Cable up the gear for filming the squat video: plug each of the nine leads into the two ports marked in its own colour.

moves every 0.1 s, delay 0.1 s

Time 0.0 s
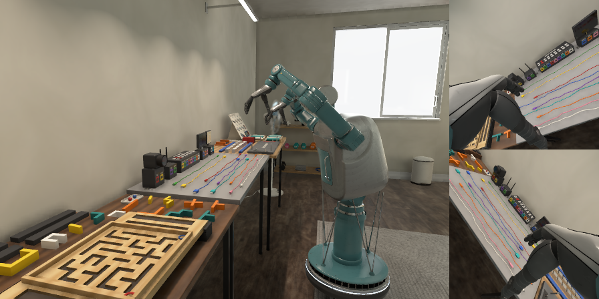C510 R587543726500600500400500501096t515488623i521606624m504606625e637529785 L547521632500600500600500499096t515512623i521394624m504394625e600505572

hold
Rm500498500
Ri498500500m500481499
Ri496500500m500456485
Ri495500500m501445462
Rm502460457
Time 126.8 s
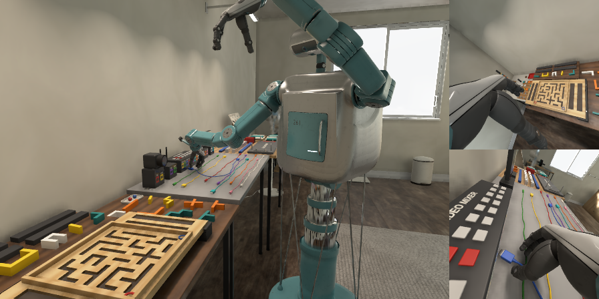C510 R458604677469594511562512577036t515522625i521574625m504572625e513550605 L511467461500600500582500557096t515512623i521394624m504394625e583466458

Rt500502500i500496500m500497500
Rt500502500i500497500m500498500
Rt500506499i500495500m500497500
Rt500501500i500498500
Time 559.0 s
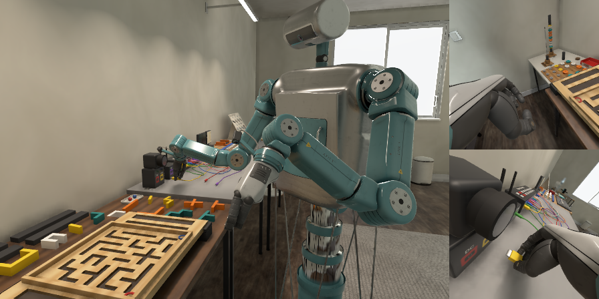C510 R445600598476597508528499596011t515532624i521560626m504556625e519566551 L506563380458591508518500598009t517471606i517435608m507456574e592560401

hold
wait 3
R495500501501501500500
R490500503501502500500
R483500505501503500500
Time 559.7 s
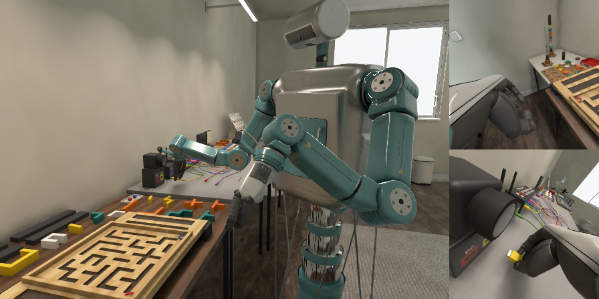C510 R443600599476597509529499596011t515532624i521560626m504556625e517565551 L506563380458591508518500598009t517471606i517435608m507456574e592560401

R479501506501504500500
R480500506
R484500505500502500500
R489500503
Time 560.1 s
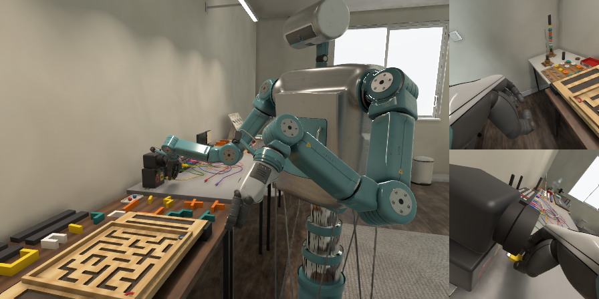C510 R435600601477597510533498594011t515532624i521560626m504556625e508559553 L506563380458591508518500598009t517471606i517435608m507456574e592560401

R491499502
R494500501
R496500501
R496500501t502519493m500493497
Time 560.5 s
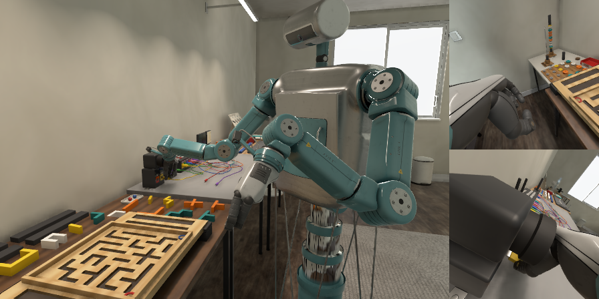C510 R432600602477597511534498594011t515532624i521560626m504556625e506557553 L506563380458591508518500598009t517471606i517435608m507456574e592560401

R496500501t503522493i499485495
Rt503524491i499484494m500492496
Rt504525491i499483494m501491496
hold
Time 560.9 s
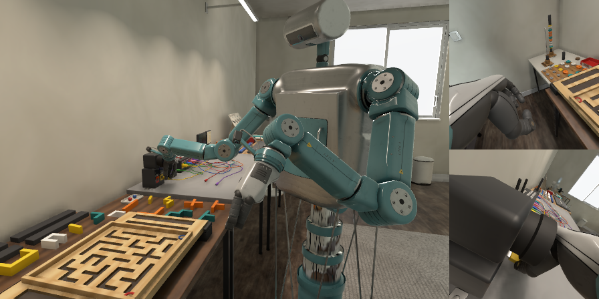C510 R432600602476596511534498594010t514533624i522560626m504556625e506557553 L507563380458591508518500598009t517471606i517435608m507456574e592560401

hold
hold
R497499501
R498498501
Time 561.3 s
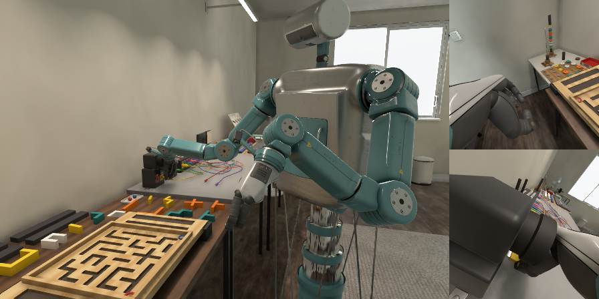C510 R432600602476596511534498594010t514533624i522560626m505556626e506557553 L506563380458591508518500598009t517471606i517435608m507456574e592560401

R497498501
R496497501500501500500
hold
hold
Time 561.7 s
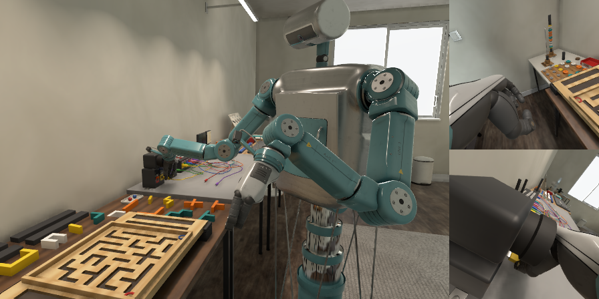C510 R432600602476596511534497594010t514533624i522560626m505556626e506557553 L506563380458591508518500598009t517471606i517435608m507456574e592560401

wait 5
R497498501
R498498500
R500498500
R501499500
R501499499
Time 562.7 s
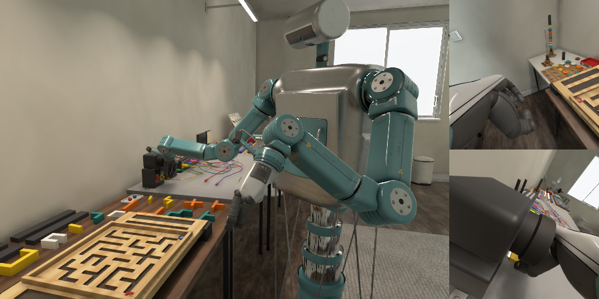C510 R432600602476596511534497594010t514533624i522560626m505556625e506557553 L506563380458591508518500598009t517471606i517435608m507456574e592560401

R502499499
hold
Rt503522492i498485494
hold
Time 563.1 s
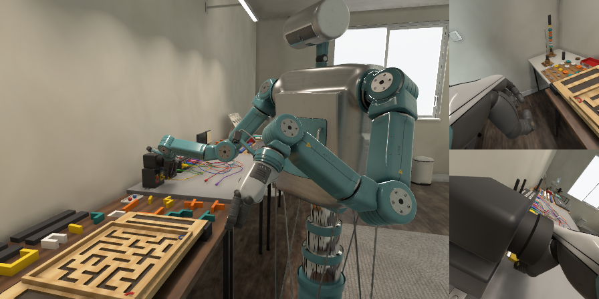C510 R433599602476596511534498594010t515533624i522560626m505556625e506558553 L506563380458591508518500598009t517471606i517435608m507456574e592560401

hold
hold
hold
hold
hold
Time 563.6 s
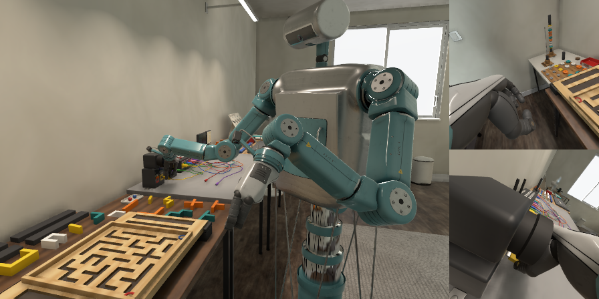C510 R433600602476596511534498594010t515532625i521560626m505555625e506558553 L506563380458591508518500598009t517471606i517435608m507456574e592560401

R499501501
R497501501
R496500501
R496499501t502519494i499487495m500493497
R496499501t502521493i499485495
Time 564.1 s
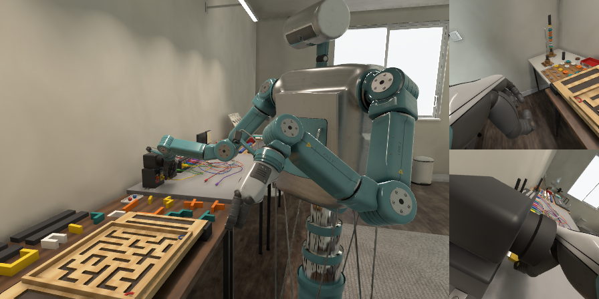C510 R432600602476596511534498594011t514532625i521560626m505556625e506557553 L506563380458591508518500598009t517471606i517435608m507456574e592560401

Rt503523492i499484494m500492497
Rt504526490i499482493m500491496
hold
hold
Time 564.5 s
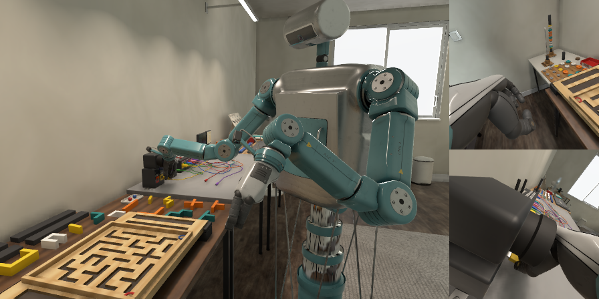C510 R432600602475596511534498594010t514533624i520560626m504555626e506557553 L506563380458591508518500598009t517471606i517435608m507456574e592560401

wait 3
R496498500
R496497500500502499500
R495496500
R494495500500502500500
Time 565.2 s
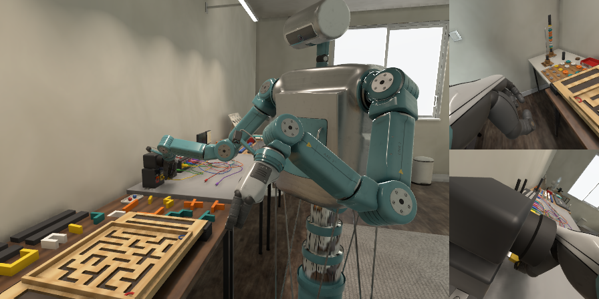C510 R432600602476596511535498594010t513533624i520560626m504556626e505557553 L506563380458591508518500598009t517471606i517435608m507456574e592560401

R493495500500502500500
R493494499500502500500
hold
R493494500
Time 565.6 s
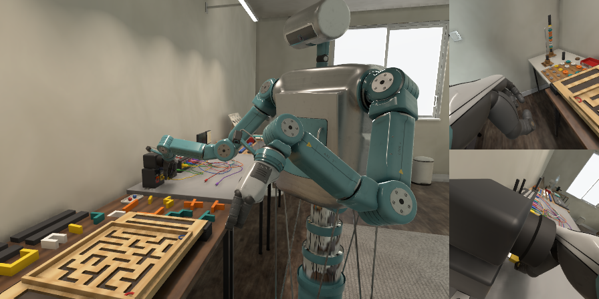C510 R432599602474596512537498593010t513533624i520560626m504556626e505557553 L507563380458591508518500598009t517471606i517435608m507456574e592560401

R493494500500501499500
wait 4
R493494500501501500500
R493493499501501501500
R493492499501501502500
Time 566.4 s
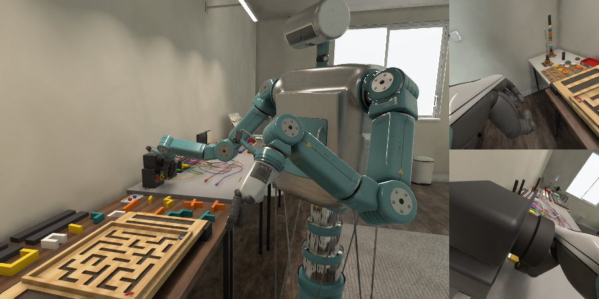C510 R432599602473595513537498593010t513533624i520560626m503556625e506557552 L506563380458591508518500598009t517471606i517435608m507456574e592560401

R492492500501501503500
R491493500501501503500
R490493500502501503500
R490492500502501503500
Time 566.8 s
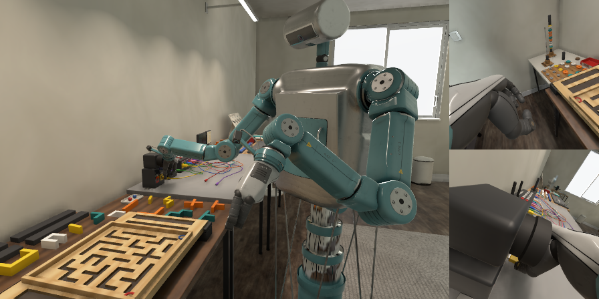C510 R431599602470594515538498592010t513533624i520560626m503556625e506558552 L507563380458591508518500598009t517471606i517435608m507456574e592560401

R490492500501501503500
hold
R490493500
hold
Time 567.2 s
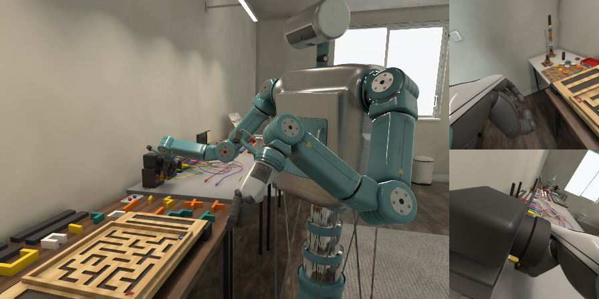C510 R431599602469594516539498592010t513533624i520560626m503556625e507558552 L507563380458591508518500598009t517471606i517435608m507456574e592560401

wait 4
R490492500
R489492500
R488492500501500501500
R486492500
R486492500500501501500
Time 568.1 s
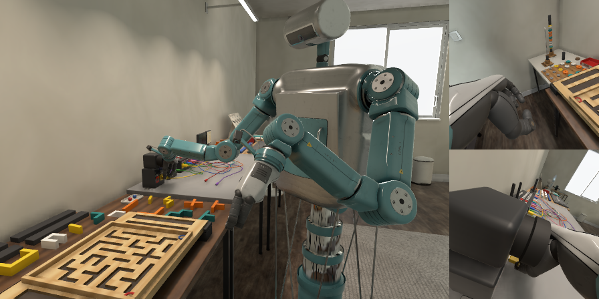C510 R431599602468593516538497592010t513533624i520560626m503556625e507558552 L507563380458591508518500598009t517471606i517435608m507456574e592560401

R485491500
hold
hold
hold
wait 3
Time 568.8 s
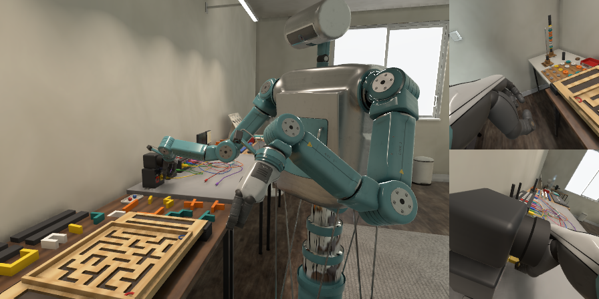C510 R430599602467593516539498592010t513533624i520560626m503556625e507558552 L507563380458590508518500598009t517471606i517435608m507456574e592560401

hold
R486493501499499500500
hold
R485493501
R485493500501502500500
hold
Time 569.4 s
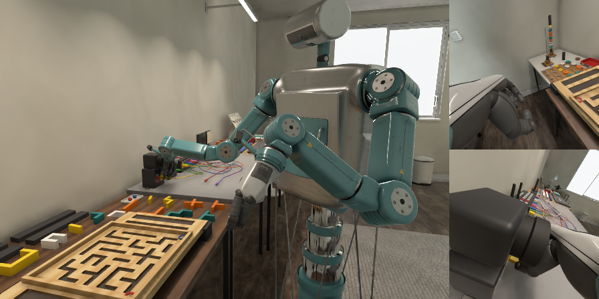C510 R430599602466593515538498593010t513533624i520560626m503556625e507558552 L507563380458590508518500598009t517471606i517435608m507456574e592560401

R484492500
R484492500500500499500
hold
hold
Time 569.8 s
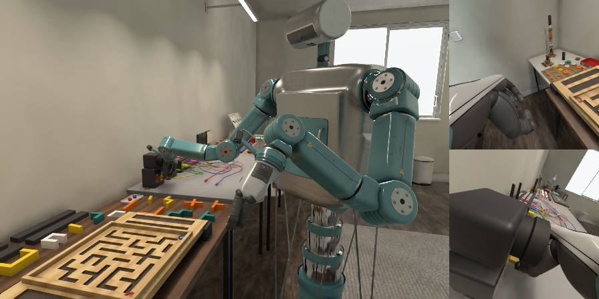C510 R430599602466593516538498592010t513533624i520560626m503556625e507558552 L507563380458590508518500598009t517471606i517435608m507456574e592560401

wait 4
R492497501t505522492i500484494m501492497
R498500501t503512496i501492496m501499498
R501501502t502499499i501502499m500507500
R502501502t502495500i501505499m500510500
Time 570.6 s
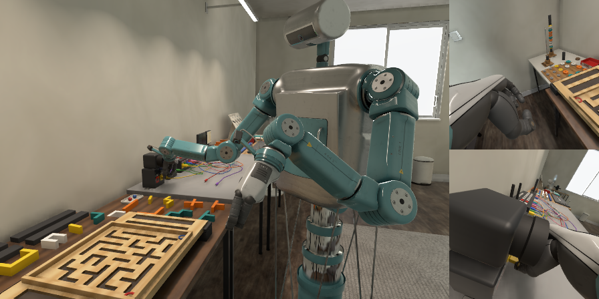C510 R430599602465592516538498593012t514532624i521561626m503557625e508559552 L506563380458591508518500598009t517471606i517435608m507456574e592560401

Rt502495500i500506500m500510501
R501500501t501496500m501505500
R501499500t501497500i500501500m501501500
R502497500
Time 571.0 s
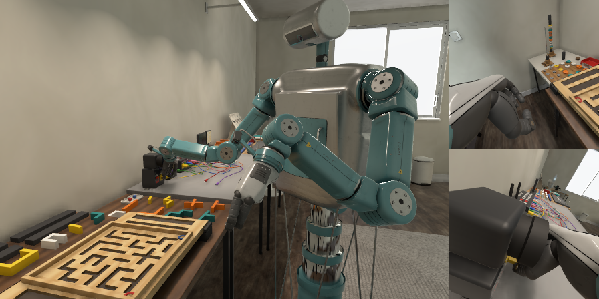C510 R431599603467593516538498592025t515527624i521567625m504567625e508559552 L506563380458591508518500598009t517471606i517435608m507456574e592560401

R504493499
R507489498t500501500e506504502
R513484496500500500500
R519478495500500501500
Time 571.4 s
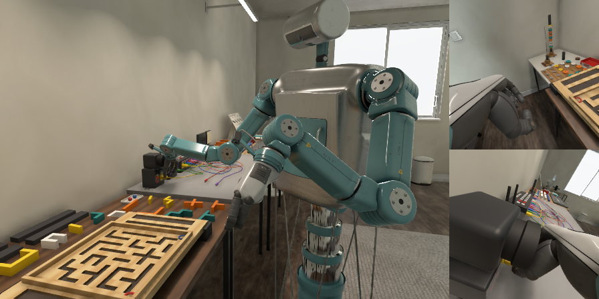C510 R434595602467593516539497592025t516526624i521566625m504566625e511561552 L506563380458591508518500598009t517471606i517435608m507456574e592560401

R526473493501500503500
R533470491501500505500
R539469489502500507500
R542469488502500508500
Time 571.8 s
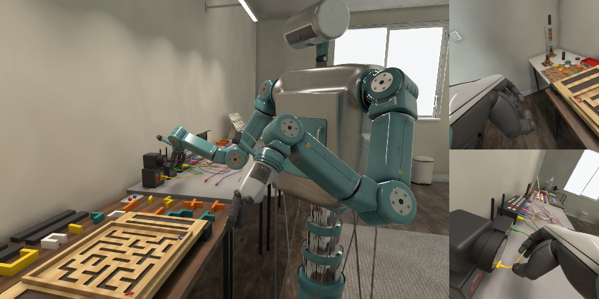C510 R445583599461591517539499592024t516527624i521566625m504566625e522567549 L506563380458591508518500598009t517471606i517435608m507456574e592560401

R540473489502500508500
R535478491502501507500
R525485494502501505500e522506498
R516491496501500503500
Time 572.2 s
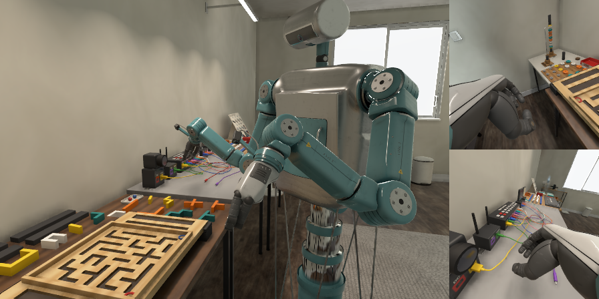C510 R461572595451585520539500592024t516527624i521566625m504566625e535572546 L506563380458591508518500598009t517471606i517435608m507456574e592560401

R507496498
hold
hold
hold
